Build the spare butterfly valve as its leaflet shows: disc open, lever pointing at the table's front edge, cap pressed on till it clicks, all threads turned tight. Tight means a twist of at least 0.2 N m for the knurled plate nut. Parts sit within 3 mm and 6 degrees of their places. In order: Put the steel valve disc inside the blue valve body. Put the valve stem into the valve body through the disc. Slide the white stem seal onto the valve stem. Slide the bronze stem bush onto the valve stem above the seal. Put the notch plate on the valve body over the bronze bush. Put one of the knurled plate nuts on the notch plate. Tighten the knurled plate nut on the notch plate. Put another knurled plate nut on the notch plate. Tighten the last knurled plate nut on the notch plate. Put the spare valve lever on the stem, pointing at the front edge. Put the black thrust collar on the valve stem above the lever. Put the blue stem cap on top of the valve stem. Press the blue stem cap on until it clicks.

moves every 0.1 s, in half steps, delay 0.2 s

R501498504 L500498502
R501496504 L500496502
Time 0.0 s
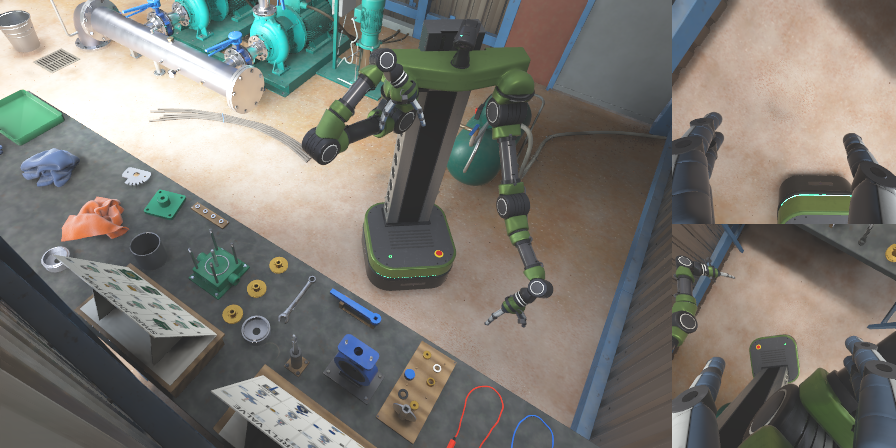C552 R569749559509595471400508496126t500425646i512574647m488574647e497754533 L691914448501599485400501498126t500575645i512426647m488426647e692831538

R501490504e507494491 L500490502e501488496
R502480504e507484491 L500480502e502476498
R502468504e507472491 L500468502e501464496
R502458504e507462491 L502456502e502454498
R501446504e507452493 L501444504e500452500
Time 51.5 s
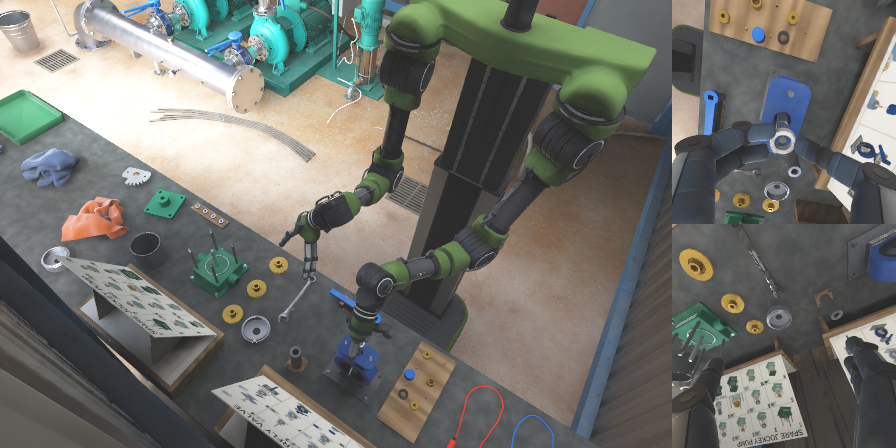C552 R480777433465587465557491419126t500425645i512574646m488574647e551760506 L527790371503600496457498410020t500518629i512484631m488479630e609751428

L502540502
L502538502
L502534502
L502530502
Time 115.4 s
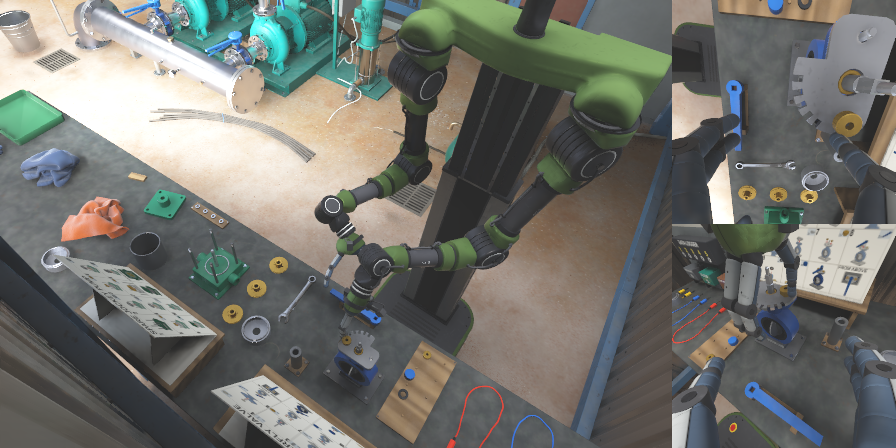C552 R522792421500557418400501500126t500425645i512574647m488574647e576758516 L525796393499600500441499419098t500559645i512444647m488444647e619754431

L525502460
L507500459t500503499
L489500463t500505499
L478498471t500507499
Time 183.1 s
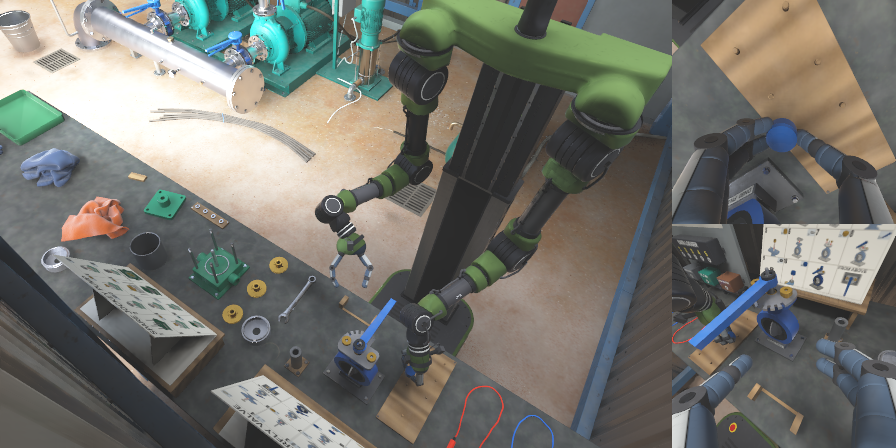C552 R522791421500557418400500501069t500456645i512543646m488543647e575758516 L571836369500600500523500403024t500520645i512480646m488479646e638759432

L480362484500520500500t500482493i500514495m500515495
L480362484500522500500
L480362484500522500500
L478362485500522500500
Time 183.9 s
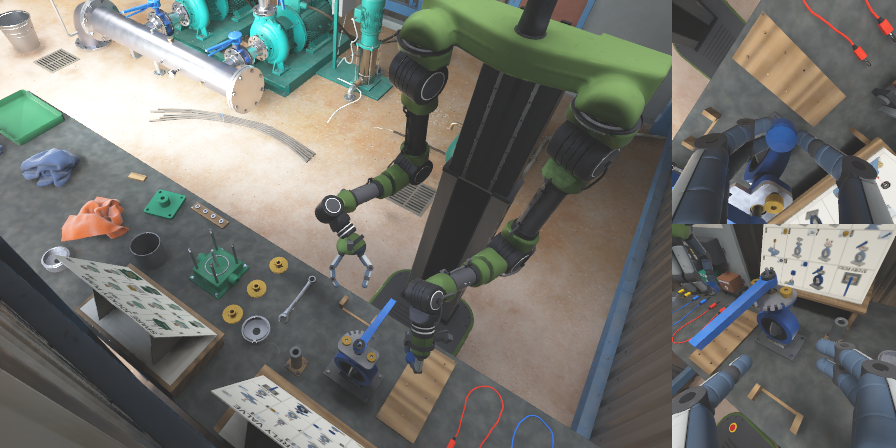C552 R522791421500557418400500501069t500456645i512543646m488543647e575758516 L564793364499600500500500400024t500520645i512480646m488479646e634758429

L384446523
L373470531
L373488534
L383498533500500502500
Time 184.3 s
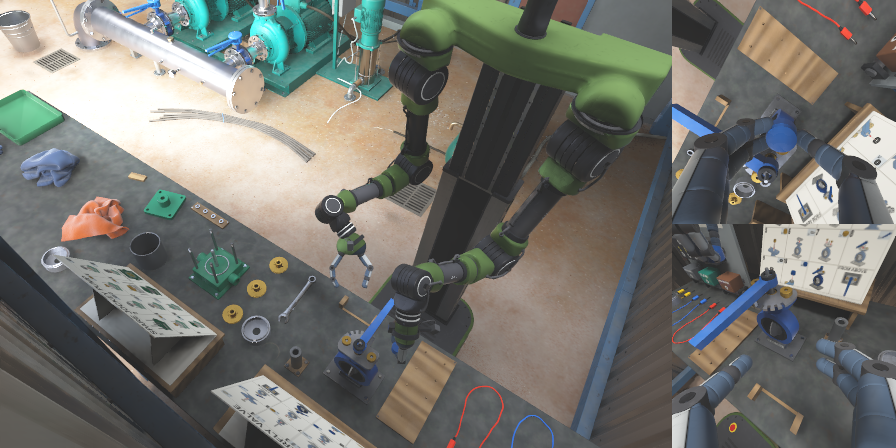C552 R522791421500557418400500501069t500456645i512543646m488543647e576758516 L553779365500600499493499400024t500520645i512480646m488479646e621754423

L415514525
L448524517
L477524509
L492514503
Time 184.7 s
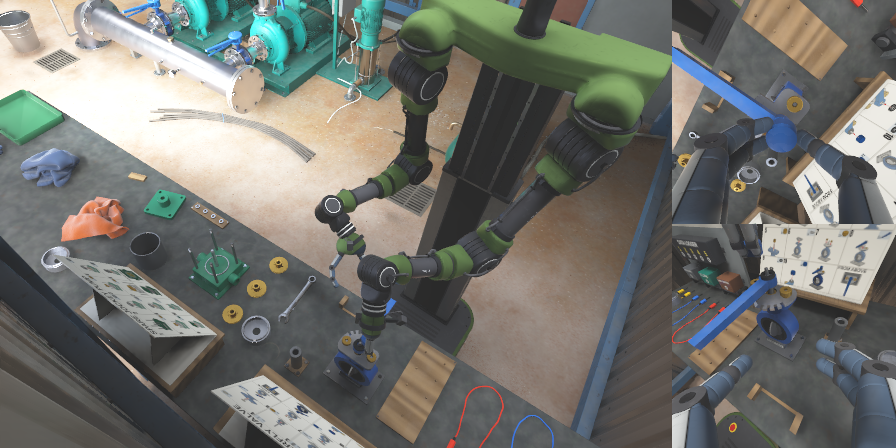C552 R522791421500557418400500501069t500456645i512543646m488543647e576758516 L531778370501600500492500400024t500520645i512480646m488479646e608748421

hold
hold
Lt500483493i500513496m500516494
hold
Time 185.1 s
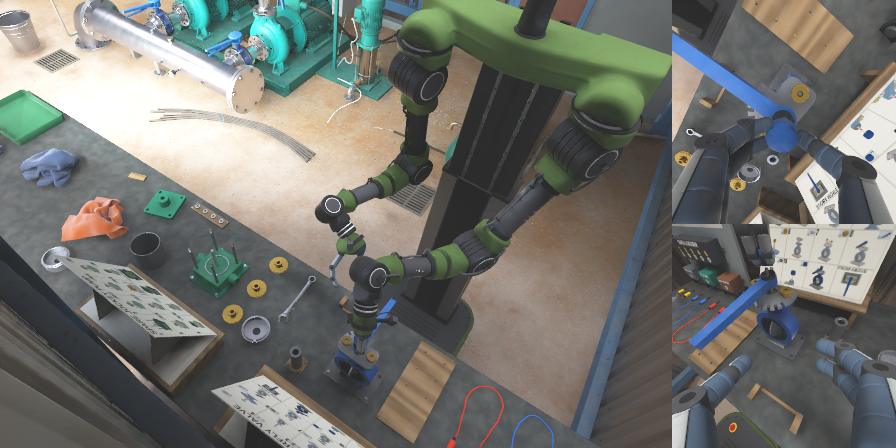C552 R522791421500557418400500501069t500456645i512543646m488543647e576758516 L527781371500600500492500400024t500520645i512480646m488479646e606747421

hold
L506506499504500501500
L508512499506500501500
L508518499
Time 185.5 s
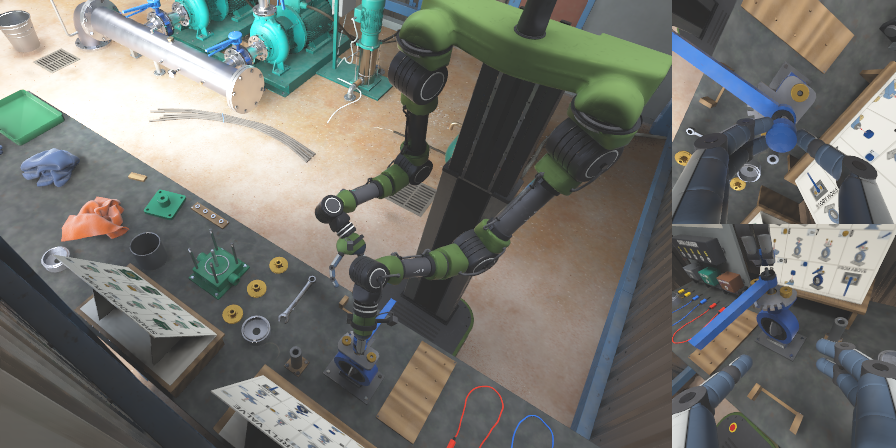C552 R522791421500557418400500501069t500456645i512543646m488543647e576758516 L527781371500600500492500400024t500520644i512480646m488479646e606747421

L506518499
L504518499
L504516499
hold
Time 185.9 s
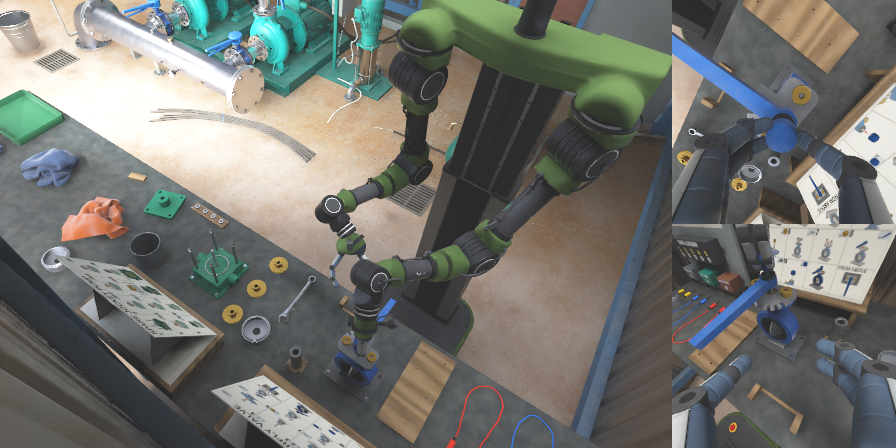C552 R522791421500557418400500501069t500456645i512543646m488543647e576758516 L528784371499600502492502400024t500520644i512480646m488479646e607748421

hold
L502500502
hold
hold
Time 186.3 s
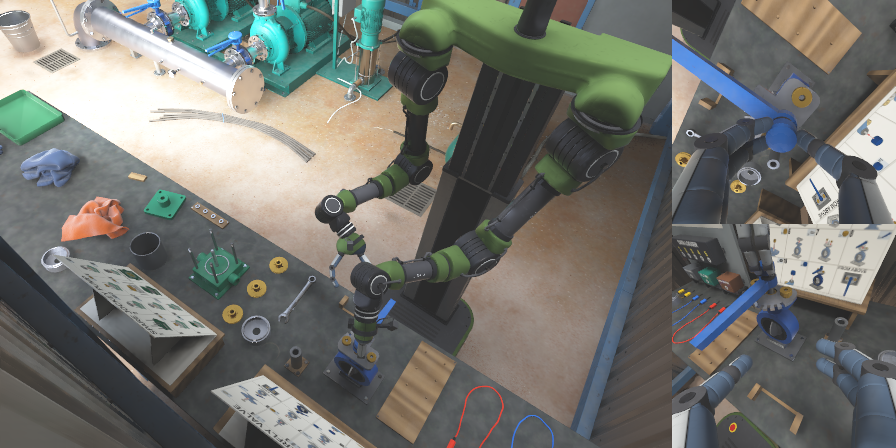C552 R522791421500557418400500501069t500456645i512543646m488543647e576758516 L528786370500600503492502400024t500520644i512480646m488479646e607748421

Lt500491497i500507498m500508497
Lt500499500i500501500m500501500
L502496500t500501500i500499500m500499500
L502494500t500502500i500497500m500498500
L502486500t500503500i500496500m500496500
L502476502t500505500i500494500m500495500
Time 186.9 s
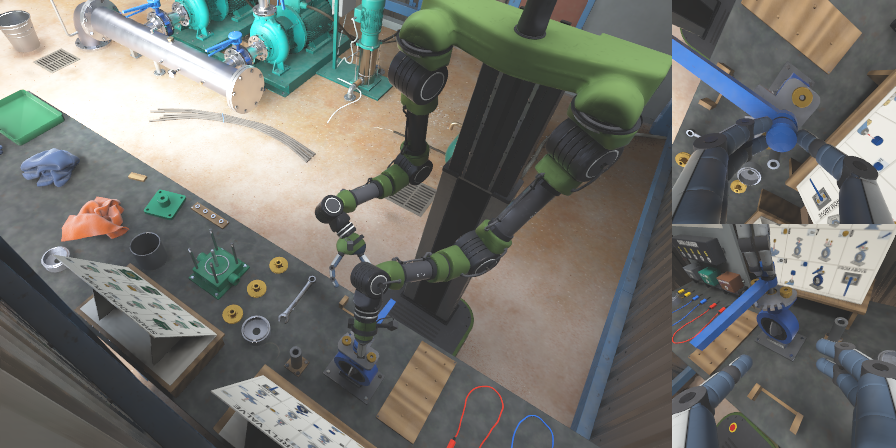C552 R522791421500557418400500501069t500456645i512543646m488543647e576758516 L528786371500600502492502400027t500522645i512479647m488477646e607748421

L501468504498500500500t500506500
L501468506496500499500m500498500
L501476506
Lt500501501
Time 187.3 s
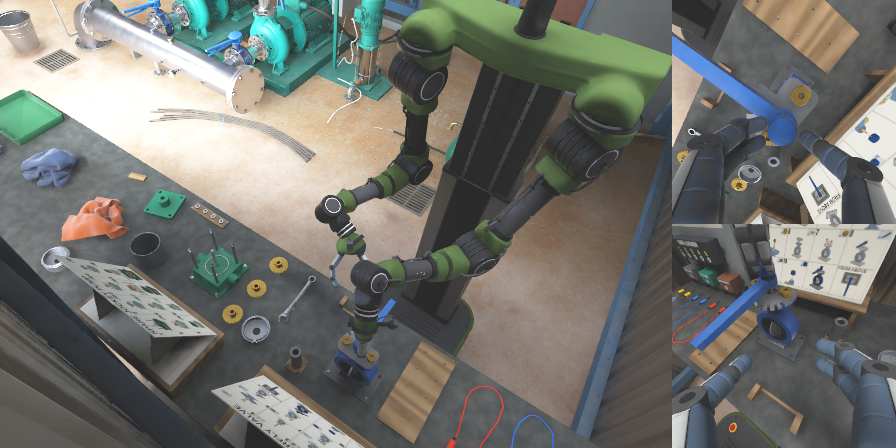C552 R522791421500557418400500501069t500456645i512543646m488543647e576758516 L528783371499600502492502400037t500526645i512473647m488473646e607748421

L502494502498500500500
hold
L502498502
hold
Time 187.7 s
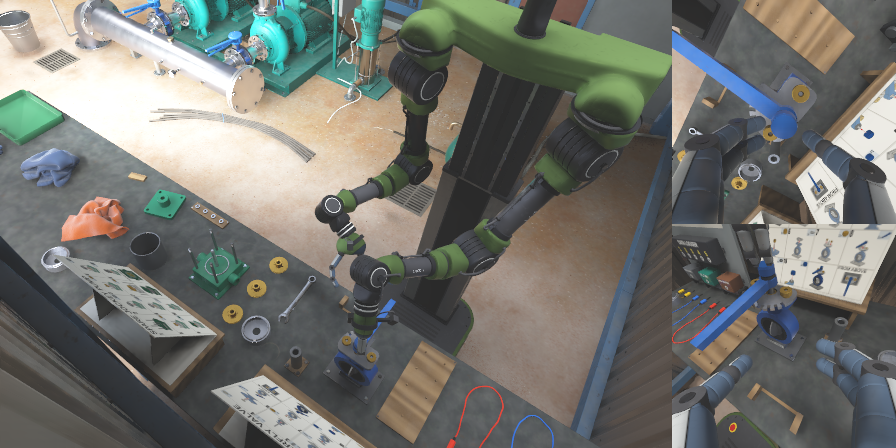C552 R522791421500557418400500501069t500456645i512543646m488543647e576758516 L528780371500600500492500400040t500529646i512472647m488472647e606747421

hold
L502500502t500494500i500505500m500505500
hold
Lt500494500i500505500m500505500
Lt500494500i500505500m500505500
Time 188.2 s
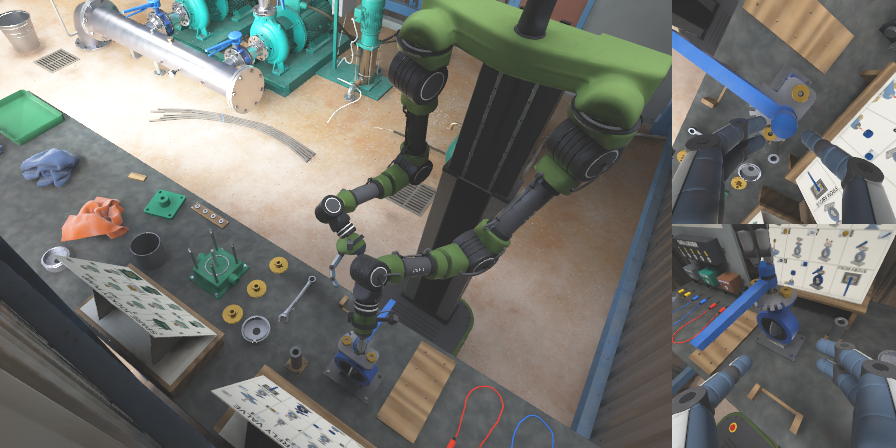C552 R522791421500557418400500501069t500456645i512543646m488543647e576758516 L527780371500600500492500400038t500528646i512473647m488473646e606747421

L502500500t500494500i500505500m500505500
Lt500494500i500505500m500505500
L502502500t500494500i500505500m500505500
Lt500494500i500505500m500505500
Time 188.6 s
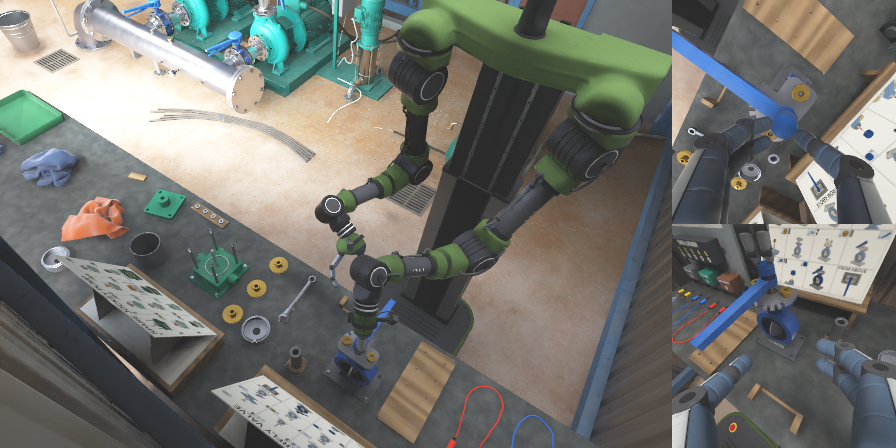C552 R522791421500557418400500501069t500456645i512543646m488543647e576758516 L527780371500600500492500400022t500519646i512480647m488480647e606747421

L504502501t500494500i500505500m500505500
Lt500494500i500505500m500505500
Lt500494500i500505500m500505500
L502500502t500494500i500505500m500505500
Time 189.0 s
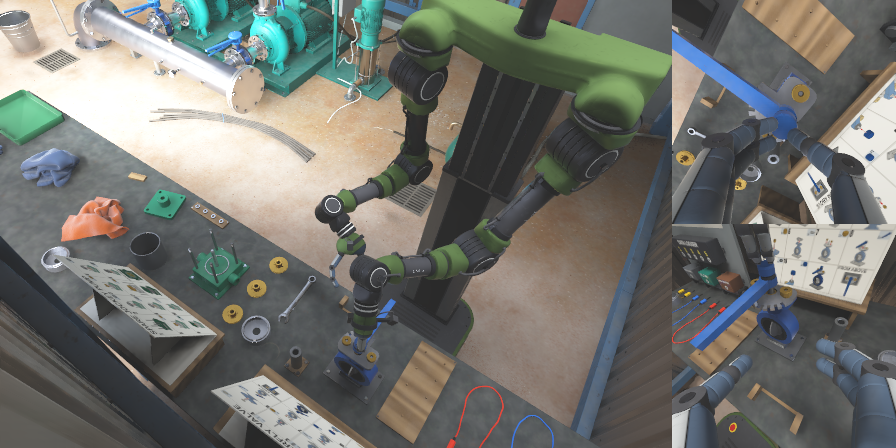C552 R522791421500557418400500501069t500456645i512543646m488543647e576758516 L527781371500600500492500400009t500512646i512486647m488486647e606747421

L502506502i500505500m500505500
L502512502i500506500m500505500
L502516502i500505500m500505500
L502522502t500493497i500505498m500505498
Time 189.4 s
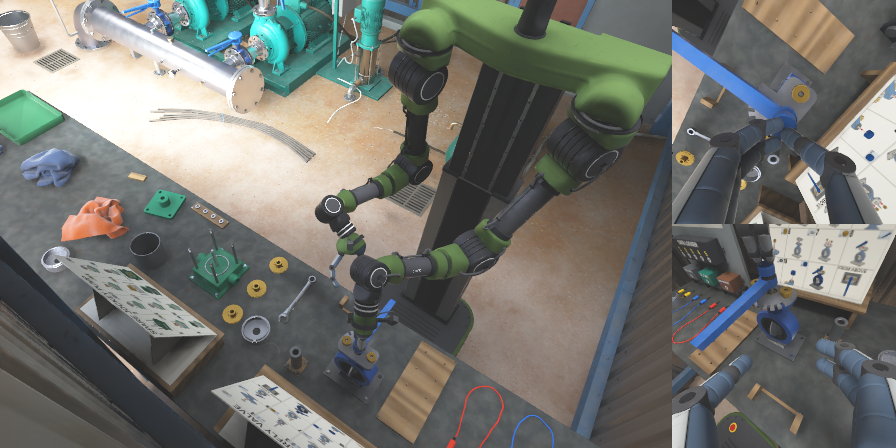C552 R522791421500557418400500501069t500456645i512543646m488543647e576758516 L527781371500600500492500400000t500505646i512491647m488491647e606748421

L504528501t500485492i500511494m500511494
L504532501t500477485i500518490m500517490
L504534503t500475483i500521489m500520489
L504536503i500519490
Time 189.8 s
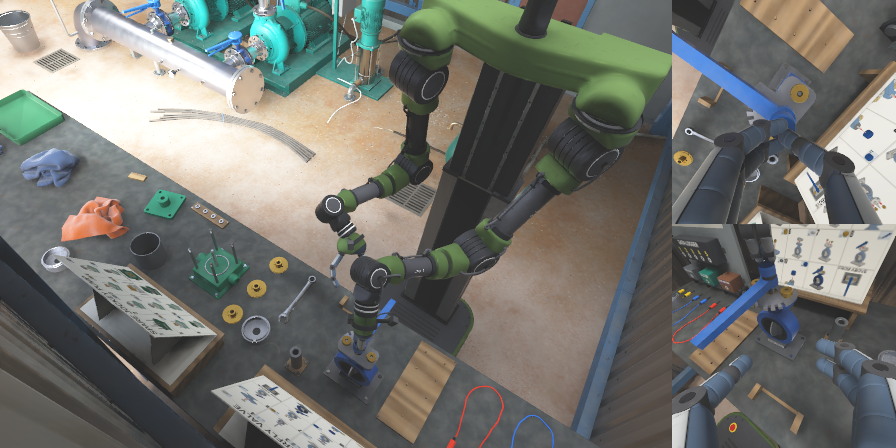C552 R523791421500557418400500501069t500456645i512543646m488543647e576758516 L527782371499600499492499400000t500502644i512496645m488496645e606747421

Lm500517491
Lt500480487
Li500516492
hold
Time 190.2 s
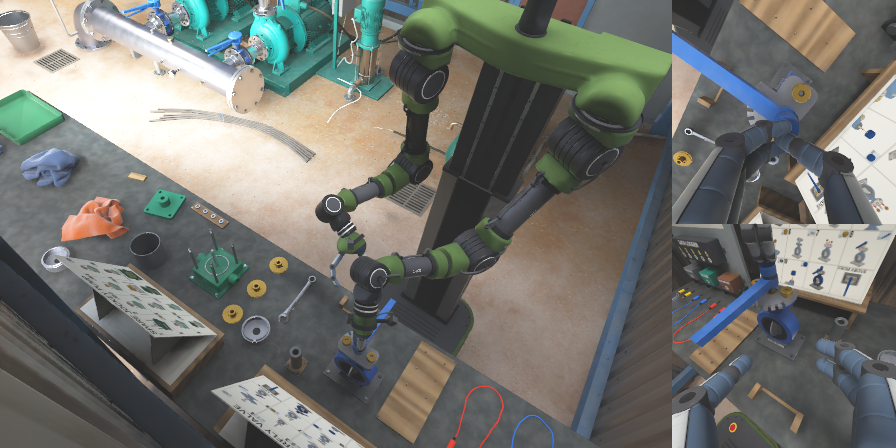C552 R523791421500557418400500501069t500456645i512543646m488543647e575758516 L527782371499600499492499400000t500498641i512499643m488499643e606747421

hold
L506516501t500485491i500511495m500510495
L506498501t500508501i500490502m500490502
L508476501500502498500t500533505i500469504m500468504
L516456500496502501500t500539505i500462504m500462504
L545454502487506508500t500534504
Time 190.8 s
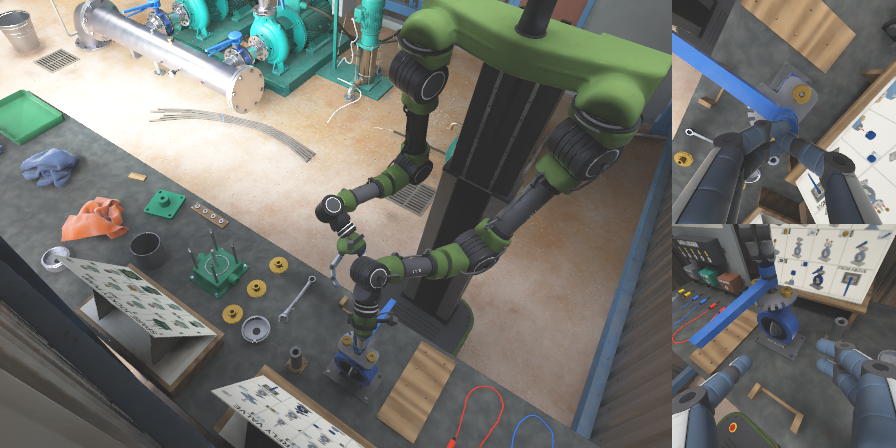C552 R522791421500557418400500501069t500456645i512543646m488543647e575758516 L527782371500600500492500400000t500501641i512496643m488496643e606748421

L577466506475510513500t500521500i500481500m500481500
L602484507468514518500
L612494506462516519500t500505499
L615500503462516519500
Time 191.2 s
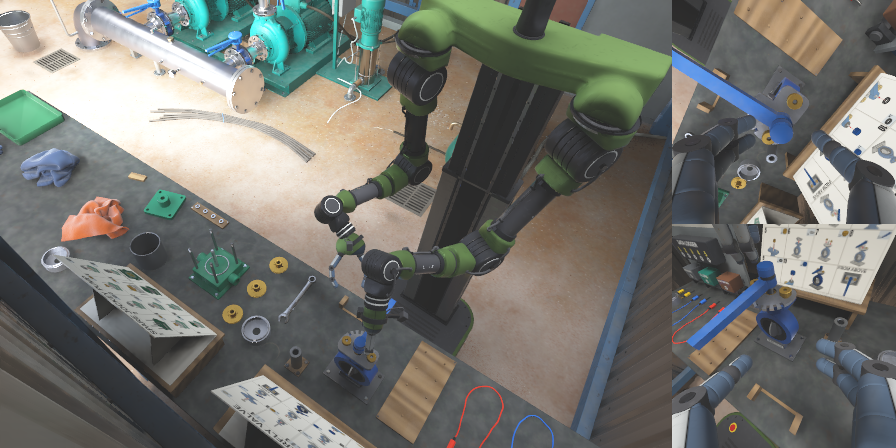C552 R522791421500557418400501501069t500456645i512543646m488543647e576758516 L534776371495600492488491401065t500541646i512460647m488460647e612751424

L615504501462516519500
L613506502462516519500
L613506502460516521500
L611504504462516521500
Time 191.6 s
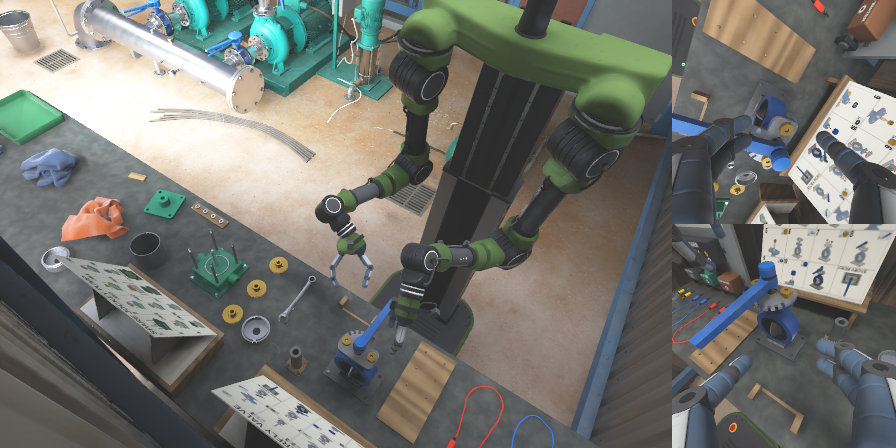C552 R522791421500557418400500501069t500456645i512543646m488543647e576758516 L552776371483594472482469407070t500544645i512457647m488457647e636759434

L607504504464516519500
L590502507470514516500
L569502505477510511500
L541502503485506508500
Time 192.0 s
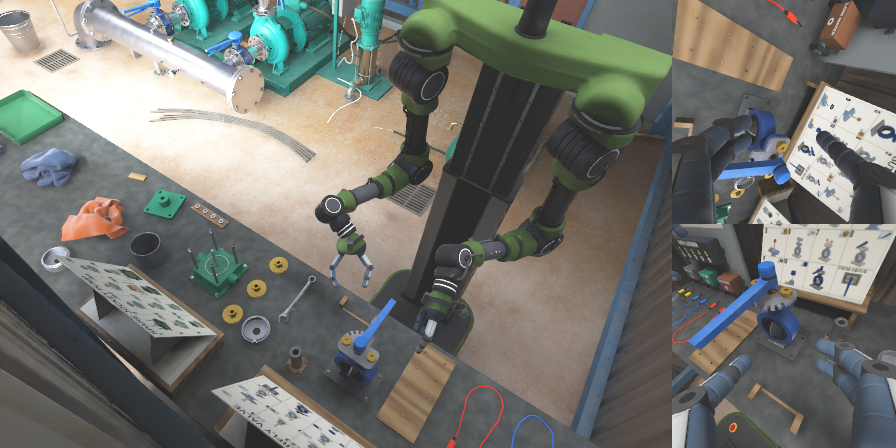C552 R522791421500557418400500501069t500456645i512543646m488543647e575758516 L568777371471586457479450416070t500544645i512457647m488457647e663759446

hold
hold
hold
hold
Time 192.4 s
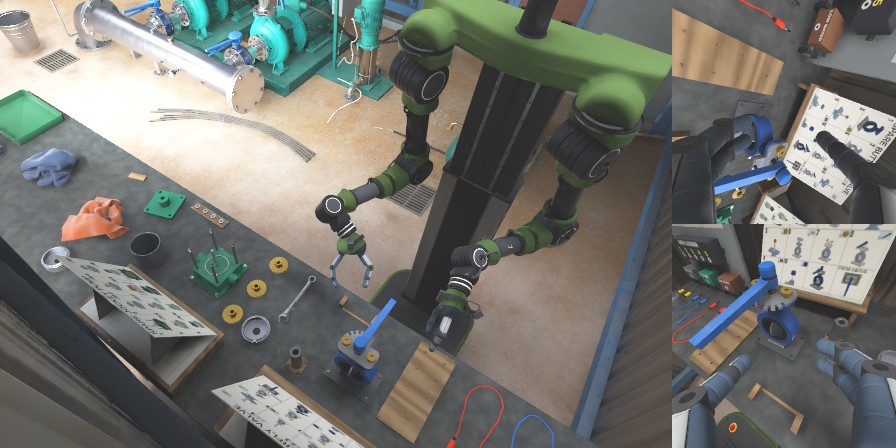C552 R523791421500557418400500501069t500456645i512543646m488543647e575758516 L576777371464579450478441423070t500544645i512457647m488457647e675755453

hold
hold
hold
hold
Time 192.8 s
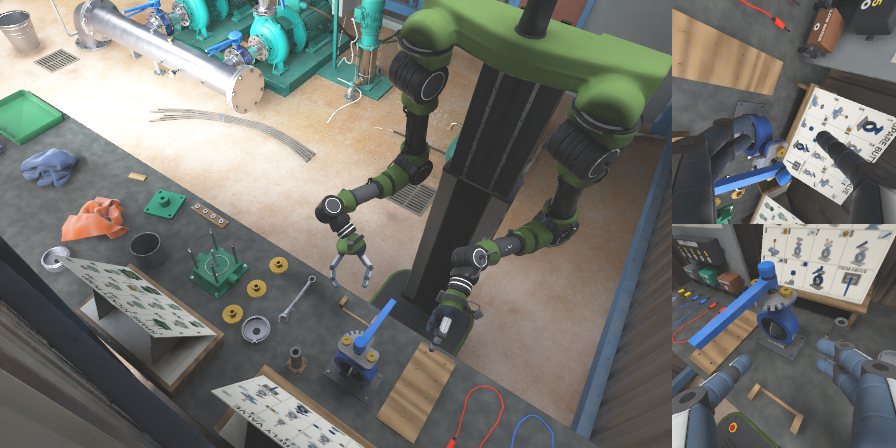C552 R522791421500557418400500501069t500456645i512543646m488543647e575758516 L576777371464579450478440423070t500544645i512457647m488457647e676755453

hold
hold
hold
hold
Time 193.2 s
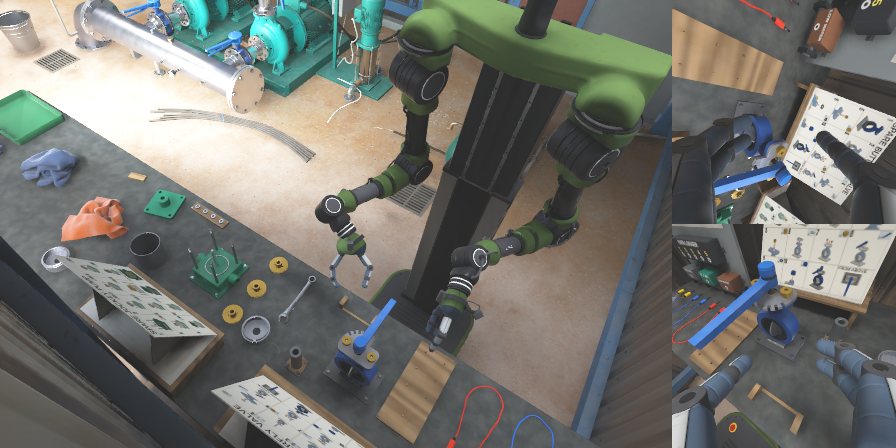C552 R522791421500557418400500501069t500456645i512543646m488543647e575758516 L576777371464579450478440423070t500544645i512457647m488457647e676755453

done
